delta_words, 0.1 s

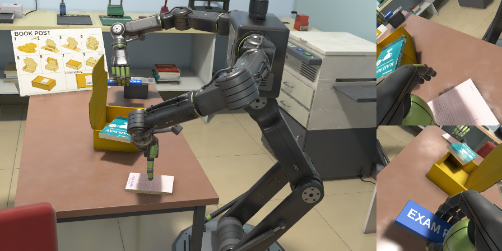R -225 647 1896, 11 99 1, 15 -1 -99, 41, tips 15 20 124, 21 75 125, 4 76 125, -13 76 121, -27 72 109. L -59 696 1237, 10 99 1, -1 1 -100, 96, tips 16 22 117, 21 -115 119, 4 -116 120, -13 -116 116, -28 -113 96. Base. Camera 762, 3 40 91, 100 -8 0

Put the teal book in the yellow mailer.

R right 0 close 15t500510498i500492499m500499500r500499500l500500500 L left 5 up 8 away 12 ccw 3t500500500i500498499m500498499r500498499l500498499 B500500500
